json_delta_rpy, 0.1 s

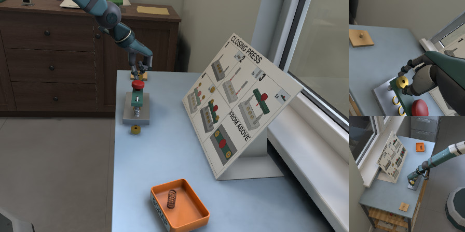R 695 -4 100, 0 0 -100, 100 -3 0, 5, tips 1 31 124, 29 58 126, 7 44 71. Camera 287 -837 502, 49 71 -51, 85 -51 10

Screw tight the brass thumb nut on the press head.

{"arm": {"grip": 0.00, "thumb": {"thumb_x": 2.0, "thumb_y": -0.9, "thumb_z": -0.7}}}
